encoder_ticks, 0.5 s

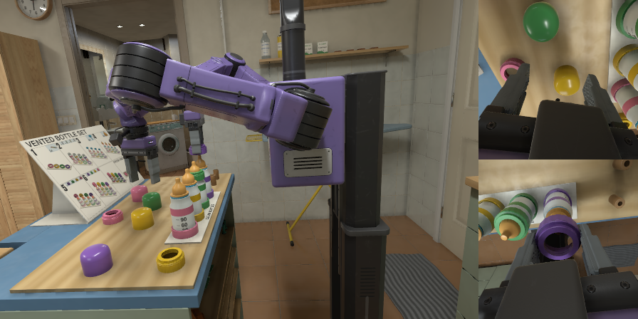R joints 135 35 67 124 96 92 -135, 358 -79 185, 0 -1 -100, 8 -100 1, 55. L joints 113 21 71 91 -40 -96 -17, 499 40 127, -1 0 -100, -94 35 1, 74. Torso joints 731. Base. Camera 137 784 344, 10 -97 -23, -99 -8 -8
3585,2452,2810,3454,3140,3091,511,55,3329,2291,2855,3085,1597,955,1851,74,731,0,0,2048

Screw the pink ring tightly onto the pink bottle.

3585,2454,2811,3454,3140,3091,511,46,3358,2227,2723,2974,1640,1064,2288,72,730,0,0,2048
